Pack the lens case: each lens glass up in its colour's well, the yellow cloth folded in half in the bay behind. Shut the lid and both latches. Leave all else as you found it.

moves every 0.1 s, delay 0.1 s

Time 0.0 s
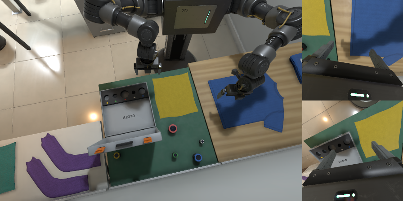C573 R493708353500600500600500503110e443630389 L604716320500600500600500503110e640637371

hold
R500498500 L500498500
R500495500e500495500 L500495500e500495500
R500490500e500489500 L500489500e501489500
R500484501e500484499 L500484501e501484500
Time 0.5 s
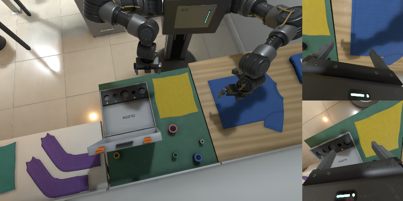C573 R493705353500600500600500503110e443628389 L604713320500600500600500503110e640634371

R500480501e500480500 L501480501e500480500
R500475500e500477501 L501475500e499477501
R500473500e501477501 L500473500e498476501
R500476500e501478501 L499476500e499478501
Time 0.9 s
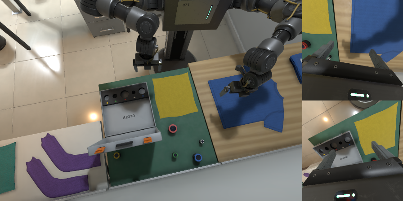C573 R493695353500600500600500503110e443618389 L604703320500600500600500503110e639625372

R500479500e500479500 L500479500e500480500
R500479500e500479500 L500480500e500480500
R500480500e500480500 L500481500e500480500
R500482501e500481500 L500482500e500481500
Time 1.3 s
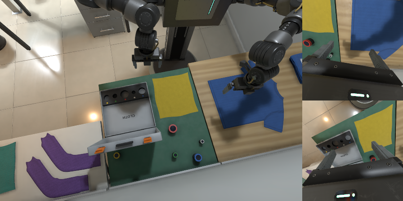C573 R493686353500600500600500503110e444609389 L604694320500600500600500503110e639616372

R500480501e500480500 L500480500e500480500
R500480500e500480499 L500479500e500480500
R500479500e500479500 L500479500e500479500
R500480500e500480500 L500481500e501480500
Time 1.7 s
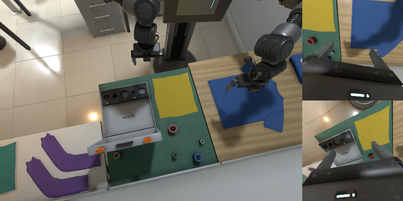C573 R493677353500600500600500503110e444601389 L604685320500600500600500503110e639607372

R500479500e500480500 L500480501e500480500
R500481500e500480499 L500480501e501480500
R501479500e500479500 L500478500e500479500
R500479500e500479500 L500479500e500479500
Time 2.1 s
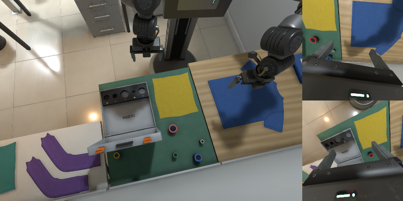C573 R493669353500600500600500503110e444592389 L604676320500600500600500503110e639598372

R500479500e500479500 L500479500e500479500
R500478500e500478500 L500478500e500478500
R500479501e500479500 L500479500e500479500
R500479501e500479500 L500479500e500479500
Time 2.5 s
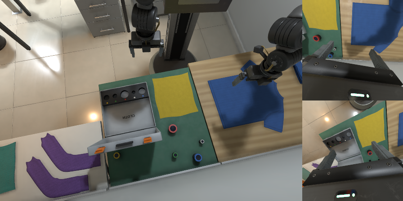C573 R493660353500600500600500503110e444583389 L604667320500600500600500503110e639589372

R500481500e500480499 L500481500e501480499
R500485500e499482498 L500485500e502482498
R500491500e499489498 L501491500e502489499
Re500495500
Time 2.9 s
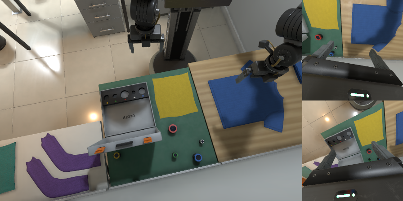C573 R493653353500600500600500503110e443575388 L604661320500600500600500503110e640582371

hold
hold
hold
L500499501
R500500500500499500500 L500500501500501500500
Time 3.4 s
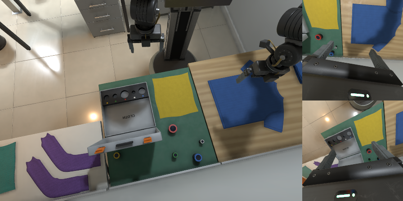C573 R493653353500600500600500503110e443575389 L604661320500600500600500503110e640582371

R500502500499496499500e498498504 L500501502500504500500
R500505500497490498500e494497508 L499503503499510499460
R498511500495480496500e486504509 L499507507499520498460
R496516501494471494500e478513509 L498510510499529497460
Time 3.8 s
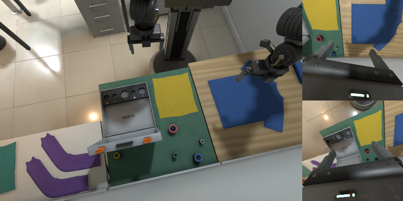C573 R493655352502600497599498514110e441575391 L604662321501600499600499492109e640582372

R493520502494464495500e475519508 L497513512498536496460
R490522502493459496500e476520508 L495515512497541496465
R489522503493457498500 L496516512498542497500
R488522504493456500500 L497515512498543497500
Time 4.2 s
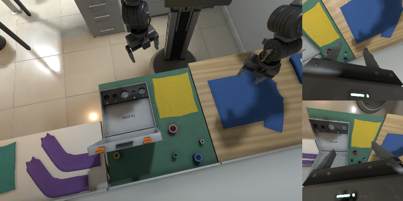C573 R490664353513599492577495564110e431584394 L603668326505600495581493441054e642580373

R487520504493455502500 L496515512497543497500e502496503
R486520504492455503500 L495515512497543496500
R484519504491456504500e488513508 L495515512497542496500
R484519504491458504500e487514509 L494514512497541497500
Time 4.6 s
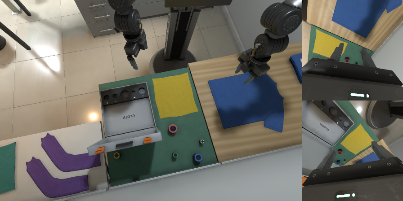C573 R484673355515598491521506598110e424591397 L601675331505599488529487405054e643579374

R484518503491457505500e483523508 L494514511497542497500
R485518503490458505500e483525509 L494514511497542496500e508508497
R484518502490458505500e484521512 L493515511496542496500e509511495
R485518502490458504500e484518515 L492515511495542496500
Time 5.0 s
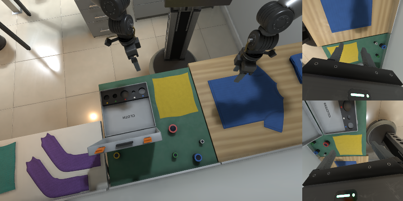C573 R477681356516598487459519589110e417600401 L598681336501598481468482407054e646582373

R485517502489459504500 L491514510494541496500
R485517503489459504500e483526518 L491515511494541496500
R485517503489460504500 L491515511494541496500e513518494
R486516502488462504500 L490514510494541496500
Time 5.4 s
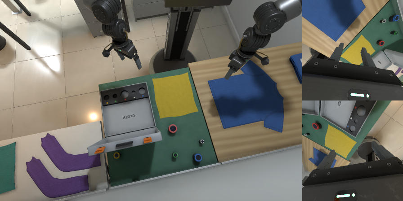C573 R471688357520596483415526546110e410610408 L594688340493597475419480445054e648586371

R487515502488462504500 L490515510493540497500
R488515502487462504500 L489515511491540497500
R488515503487463504500 L488515511490540497500
R487514503486463504500 L486515511489540497500e506516495
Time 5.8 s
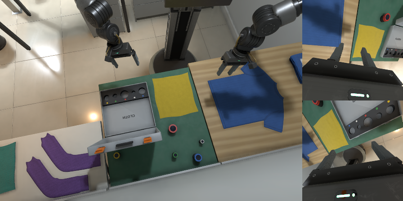C573 R465695358526594478404524489110e405618417 L589694345482594471402482502054e652593369

R488514503485463504500 L485516510488540497500e507517495
R490513503484465503500 L485515510487539498500e509521495
R491512503485467502500 L486514510488535499500
R492510504486470502500 L488512509489531499500
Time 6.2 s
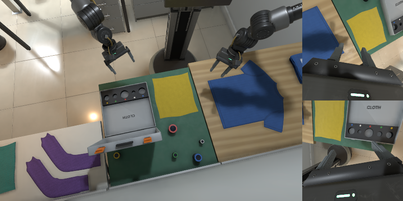C573 R460701359535590474423512437110e402625427 L583701349468590469419492559054e655601367

R494507503489477501500 L491509506492522499500
R496504502493486500500 L494505504494513500500
R498502501496493500500 L497502502497506501500
hold
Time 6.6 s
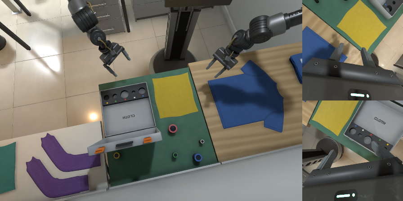C573 R458704360542587473445501417110e401628432 L579704351461587470439500579054e658607366

hold
L500500500500500500500
hold
B500500495
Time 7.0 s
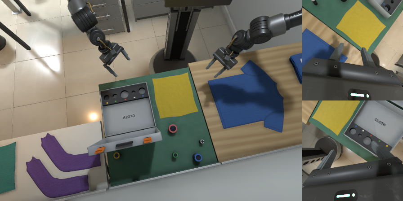C573 R458704360542586472446500416110e401628432 L579704351460587470440500580054e658607366

B500500488
B500500478
B500500470
R499500501 B500500461
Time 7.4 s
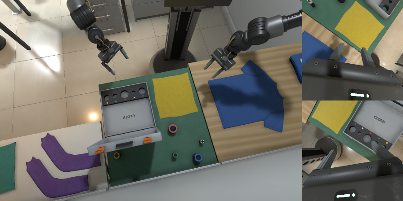C573 R453704365541587471442500419110e399628442 L574704350459586472444500583054e652607361

B500500453
R499500501 L499500500 B500500446
R499500501500501500500 B500500441
B500500435
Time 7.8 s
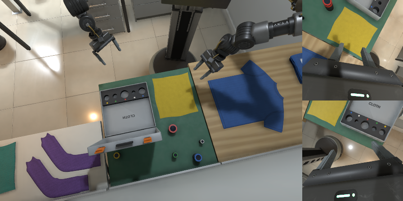C573 R438704382536587465430500429110e397628468 L556704349455587478457500590054e633607347

B500500431
L500499501500501500500 B500500426
B500500423
R500500501 B500500420
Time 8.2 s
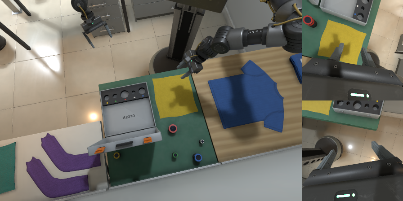C573 R422704410527587458416500446110e401628504 L530704353451587489478500598054e604607333

B500500420
B500500420
R501499500 L500500500 B500500420
B500500423
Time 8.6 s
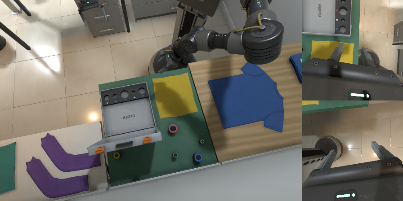C573 R412704446516587452405500469110e415628542 L502704364450587501503500600054e570607326

B500500425
B500500428
B500500433
B500500439
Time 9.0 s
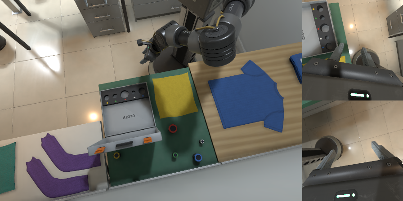C573 R411704479505586450400500491110e435628572 L480704379452587513525500597054e539607327

B500500444
L501500499 B500500452
R500500499 B500500460
R500500498 B500500468
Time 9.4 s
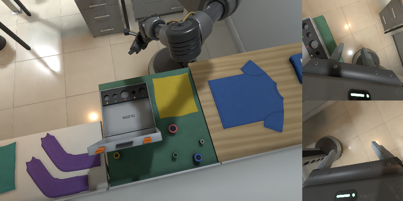C573 R415704503496586450400500507110e452628589 L467704393454587520541500591054e518607332

L501500499 B500500476
L501500499500499500500 B500500485
R500499498500499500500 B500500493
B504500499
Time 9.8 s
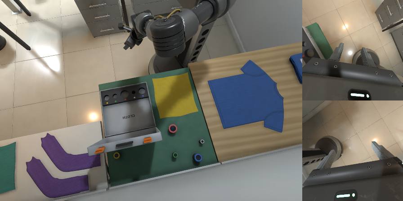C573 R418704512493586450401500513110e458628594 L463704399456587523546500589054e510607334

R500500499 B513500500
B523500500
B532500500
L496502498 B540500500
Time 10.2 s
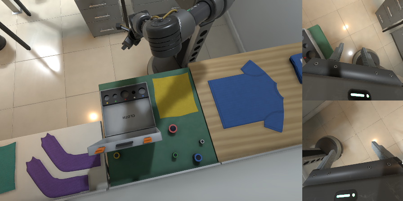C573 R412704509493586450401500513110e450628590 L457704396455586523546500589054e502607330

B548500500
L500500499 B555500500
B560500499
B565500499
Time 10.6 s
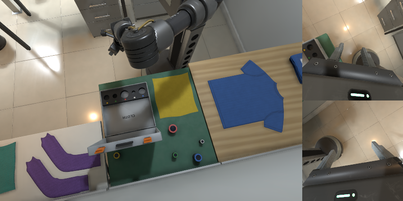C573 R392704499493586450401500513110e429628579 L437704385455587523546500589054e481607319

B567500499
B567500499
B567500499
B565500499
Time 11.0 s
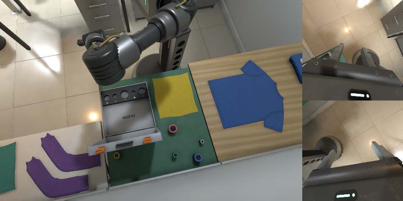C573 R365704485493586450401500513110e403628566 L410704372456587523546500589054e455607305

B561500499
B557500499
B551500499
B544500499
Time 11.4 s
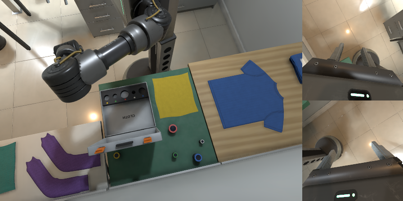C573 R342704473493587450401500513110e381628555 L386704360456587523546500589054e432607294

B536500500
B526500500
B516500500
hold
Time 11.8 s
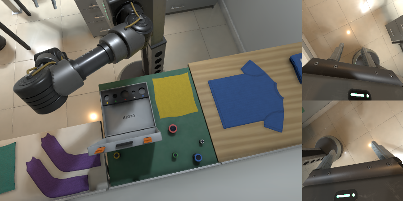C573 R329704467493587450401500513110e370628549 L373704353456587523546500589054e421607288

B501500503
B500500510
B500500519
B500500527
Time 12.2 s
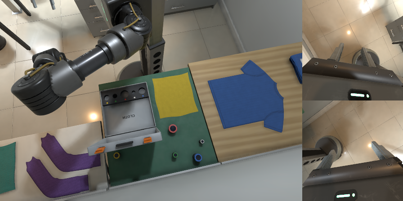C573 R328704464494586450401500512110e366628546 L375704352455587522545500589054e424607287

R499500497 B500500534
L501500498 B500500541
B500500548
B500500554
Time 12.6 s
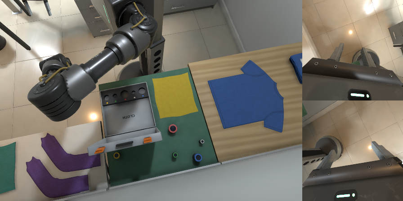C573 R324704447500586450400500500110e351628532 L383704341453587517534500594054e441607282

B499500560
R500500499 B500500565
B500500570
B500500573
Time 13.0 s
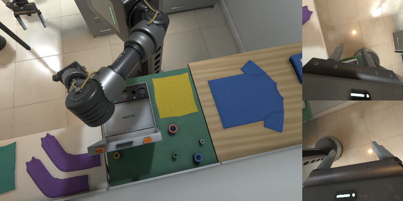C573 R322704420509586451402500481110e332628507 L400704326451587508516500599054e469607279

B500500576
B500500579
R500500499 L501500500 B500500580
B500500582
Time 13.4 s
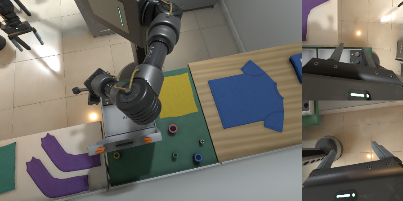C573 R326704385521586454409500459110e315628471 L424704312450587496492500600054e504607283

B500500581
B500500581
B500500580
B500500578
